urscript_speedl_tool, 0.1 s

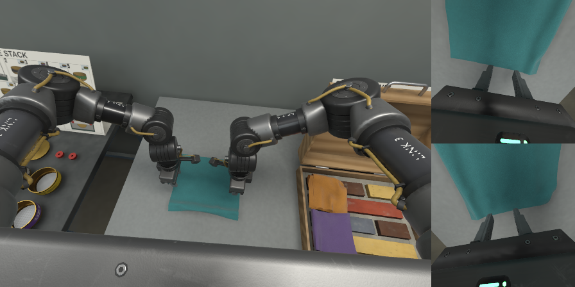R 72 707 269, 0 100 0, 14 0 99, 43. L -148 706 300, 0 100 0, -13 0 -99, 43. Base. Head 4 57. Camera 777, 0 84 54, 100 0 0

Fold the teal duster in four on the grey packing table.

speedl(in_tool([-0.003, 0.022, 0.002, 0.00, 0.00, 0.00]), a=5) # right
rq_move(156) # right
speedl(in_tool([-0.003, -0.016, 0.001, 0.00, 0.00, 0.00]), a=5) # left
rq_move(156) # left
set_base([0.000, 0.000, 0.00])
set_head([0.00, 0.00])
